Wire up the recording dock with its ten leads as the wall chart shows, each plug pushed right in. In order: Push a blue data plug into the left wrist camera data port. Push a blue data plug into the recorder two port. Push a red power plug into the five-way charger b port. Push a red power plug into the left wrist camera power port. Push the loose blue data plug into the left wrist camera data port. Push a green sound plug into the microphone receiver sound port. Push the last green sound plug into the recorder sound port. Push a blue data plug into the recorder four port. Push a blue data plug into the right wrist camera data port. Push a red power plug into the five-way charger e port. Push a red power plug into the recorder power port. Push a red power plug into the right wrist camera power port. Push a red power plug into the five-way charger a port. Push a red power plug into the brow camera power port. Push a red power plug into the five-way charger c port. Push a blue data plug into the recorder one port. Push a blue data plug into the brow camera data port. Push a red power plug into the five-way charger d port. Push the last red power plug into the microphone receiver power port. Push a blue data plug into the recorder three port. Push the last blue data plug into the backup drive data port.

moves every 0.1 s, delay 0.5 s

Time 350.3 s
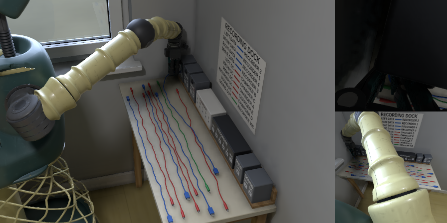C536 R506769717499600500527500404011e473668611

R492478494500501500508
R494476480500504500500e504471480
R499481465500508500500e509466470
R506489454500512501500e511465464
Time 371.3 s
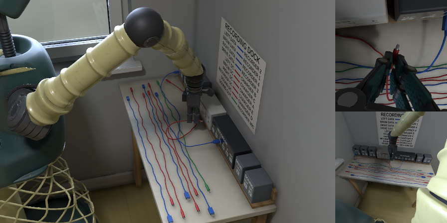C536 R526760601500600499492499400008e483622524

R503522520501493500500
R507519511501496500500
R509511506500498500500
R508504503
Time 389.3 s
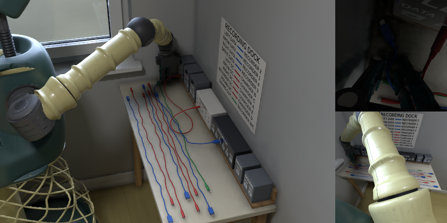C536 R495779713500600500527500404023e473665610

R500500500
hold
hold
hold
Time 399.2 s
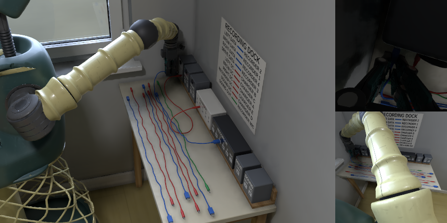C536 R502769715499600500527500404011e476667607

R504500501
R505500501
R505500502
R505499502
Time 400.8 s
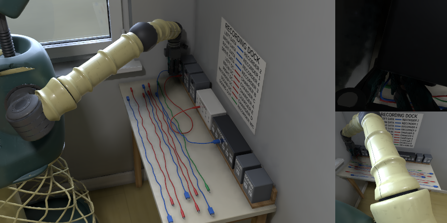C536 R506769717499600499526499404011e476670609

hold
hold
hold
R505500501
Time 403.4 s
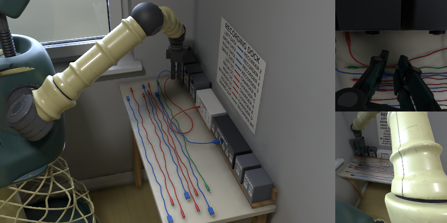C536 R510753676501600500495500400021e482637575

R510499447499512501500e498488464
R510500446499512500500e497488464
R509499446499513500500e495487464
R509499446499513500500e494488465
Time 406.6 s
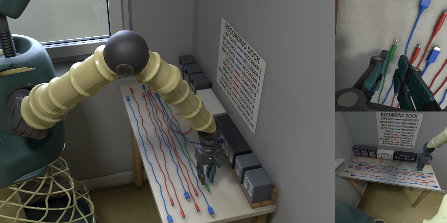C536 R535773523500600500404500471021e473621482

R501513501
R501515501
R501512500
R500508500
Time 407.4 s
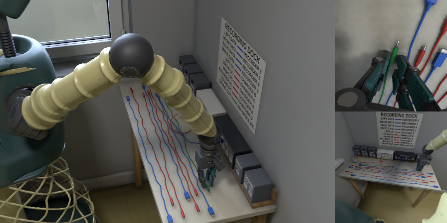C536 R536778523500600500404500471017e477624484

R500502500500500500500
hold
R499501501
hold
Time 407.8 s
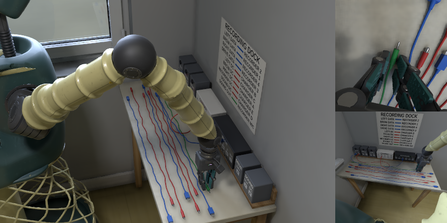C536 R536780523500600500404500471017e478625484

hold
R499490500500499500500e494497493
R499479500500497500500e488492488
R500469500500491500500e483490483
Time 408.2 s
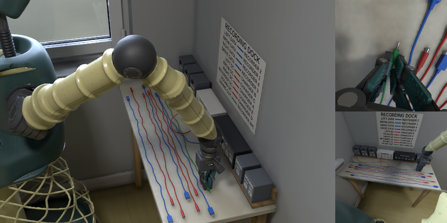C536 R536781523500600500404500472008e478626485

R501468500500485500500e482492479
R503475498500482500500e486498477
R504485495500482500500e492504479
R506493494499482500500e497509480
R506496494499481500500e499511482
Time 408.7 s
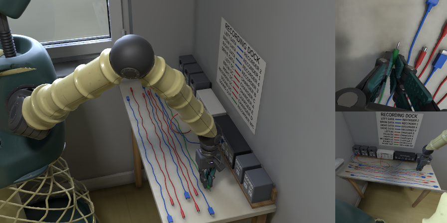C536 R536776523500600500405500470008e475624482

R506497494500481500500
R506498494500481500500
R507499493500481500500
R508500493500481500500
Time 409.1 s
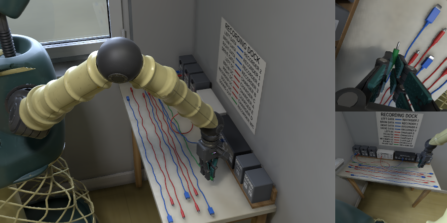C536 R537766522500600500415500447008e469622473

R507500493500482500500e500514484
R506500493500482500500e500514484
R507499493499481500500e500513486
R507500493499481500500
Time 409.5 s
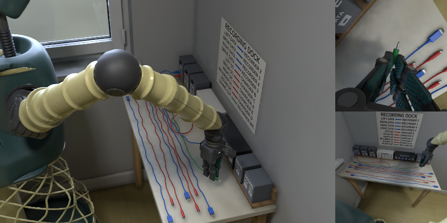C536 R540764519500600500433500425008e469627465

R506500494500481500500
R506499494500481500500
R507499493500481500500
R507500493500482500500e500514487
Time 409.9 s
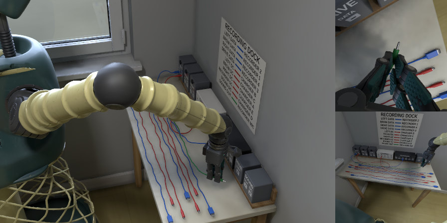C536 R543765516500600500457500410008e469633458

R508501493500482499500
R509502492500482499500
R511506491500483500500
R512510491500487500500
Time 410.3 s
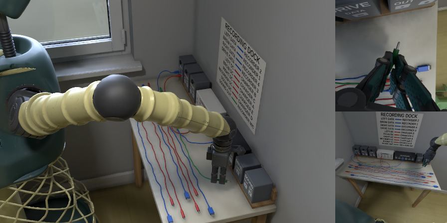C536 R546764513500600500485500401008e469638453

R513510493500492500500
R513506498500496500500e508509502
R510502501499498499500e506506503
R505500501e503502502
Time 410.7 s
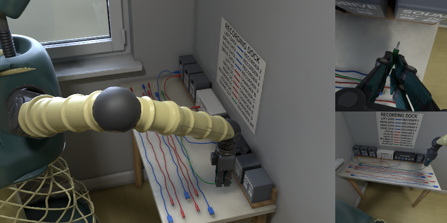C536 R550765509500600500512500401008e469643448

R502499501e501500501
Re501500501
hold
hold
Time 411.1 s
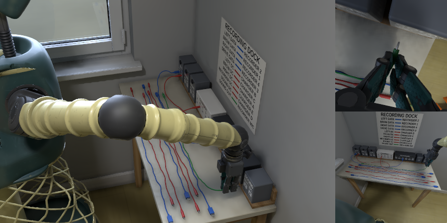C536 R556769506499600500526500403008e472648448

hold
hold
hold
R499498501
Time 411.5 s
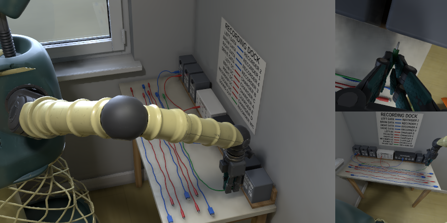C536 R557769507500600499527499404008e473649449

hold
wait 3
R502500501
R504500502
R504500503501500501500
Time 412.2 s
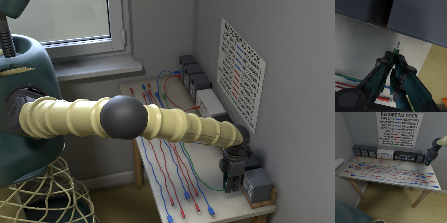C536 R557769507500600499527499404008e473649449

R504500503
R504500502
R504500502
R504499502
R505499502
R505499502
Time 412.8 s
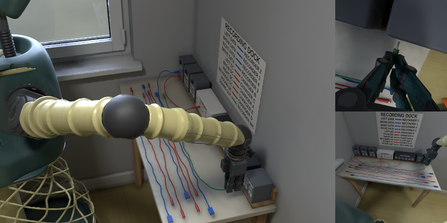C536 R558769508500600500527500404008e474649450

R505500502
R506500502500500499500
R506500502
R507500502
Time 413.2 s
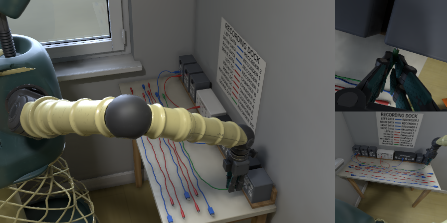C536 R560769508499600500527500404008e475650451

R508500502
R508500502
R507500502
hold
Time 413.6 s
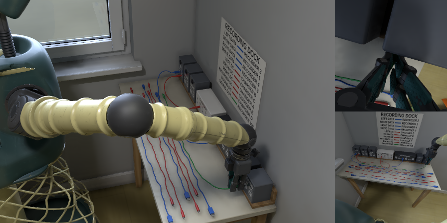C536 R562769509499600500526500404008e476650452

hold
R503500501
R500500500500500499511
R500499500500500499500
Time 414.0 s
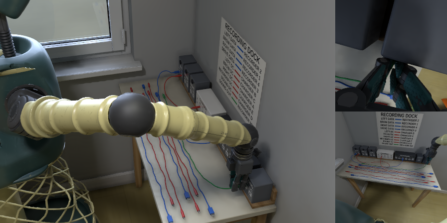C536 R563769509499600500527500404008e477650454

hold
hold
R498498500
R497489499e494498493
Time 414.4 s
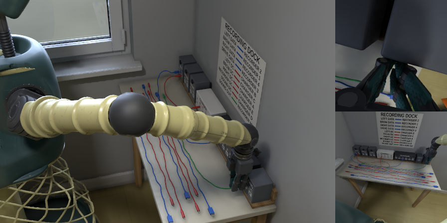C536 R563769509499600500527500404008e477650454

R495477499e489493491
R491467501500499500500e485488491
R489465506500498500504e485486494
R486474522500494500500e492486502
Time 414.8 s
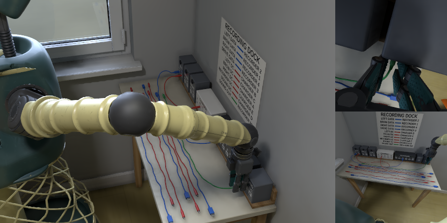C536 R563769509500600500527500404019e477650454

R483486538500490500500e502487513
R482494547499488501500e508489520
R481497550500487501500e511490523
R480499551500486500500e511492523
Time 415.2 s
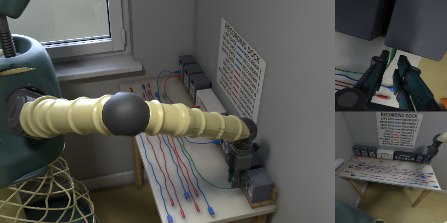C536 R561761509500600500527500404019e473647450

R481498551501486500500e511492524
R481499551501486500500e512493526
R481498551501486500500e512493527
R481499550500487500500e512495528
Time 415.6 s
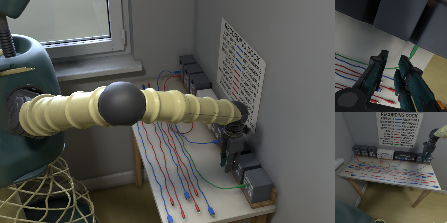C536 R555753522500600500539500408023e472641454

R481498551501487500500e512495530
R482499551501486500500e512495531
R481498551501486500500e512496532
R480499551501486501500e512498533
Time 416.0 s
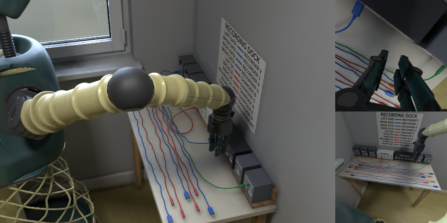C536 R546753544500600500558500418023e477637466

R481499551501487501500e511498534
R481500550501487500500e510499535
R481499550501486500500e510499536
R480499550501486500500e509500536
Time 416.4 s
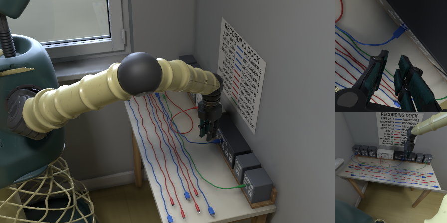C536 R538752566500600500573499432023e482634479

R480500550501487500500e508501537
R480501550500487500500e508503538
R481500550501487500500e507503538
R480500549501487500500e506504538
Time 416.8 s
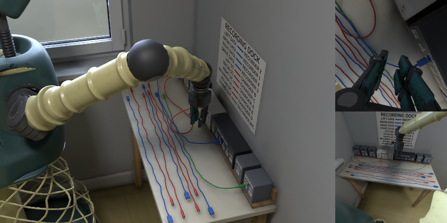C536 R530752587500600500585500448023e487632495

R479500549501486500500e504505538
R480501549501486500500e503506539
R480501550501487500500e503507540
R480501549500487500500e502508540
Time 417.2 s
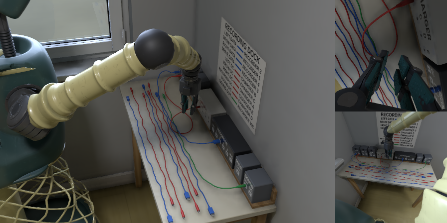C536 R521752609500600499594500466023e490633512

R480500550500486500500e500509540
R480500550501486500500e499511540
R480501549501487500500e498511540
R480505546501488500500e498513539
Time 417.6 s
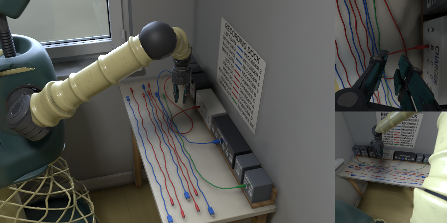C536 R513752630500600500599500486023e492635529

R482511542501489500500e499515537
R488521529501492500500e501517529
R494528516501495500500e503518520
R498533506e504518513
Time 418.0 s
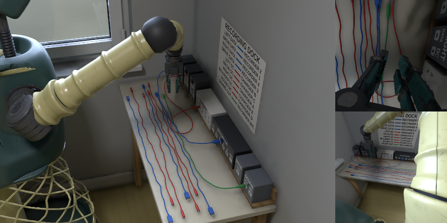C536 R504753652500600500600500507023e492638547

R499531502e504515509
R499524500e504512506
R500516499e503508504
R500510499e501504502
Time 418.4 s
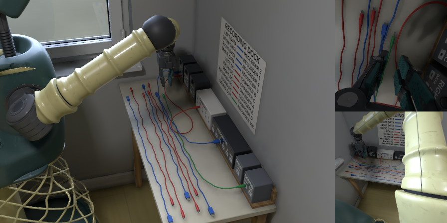C536 R497758669499600500597501523023e492645563

R500506500e501504502
hold
R500500500
hold
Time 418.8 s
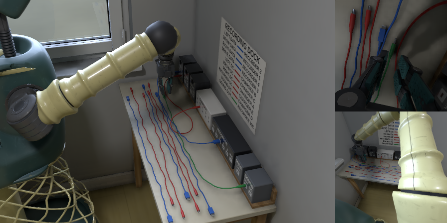C536 R496770671499600500597501525023e494652568

hold
hold
hold
R500500499
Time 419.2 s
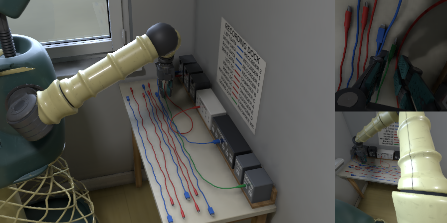C536 R496773671499600500597501525023e494653569

hold
R500500500
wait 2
R498502500500500496491
R496504500501500492500
R494505501503500489500
R494507500503500488500
R496509500502500490500
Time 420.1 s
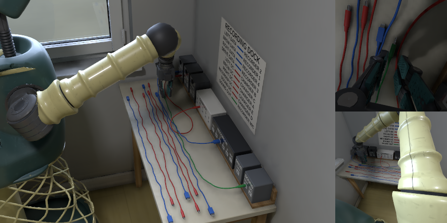C536 R496774671499600500597501524023e494653568

R498510501501500494500e491495512
R497508500
R496505498
R496503499499500503500
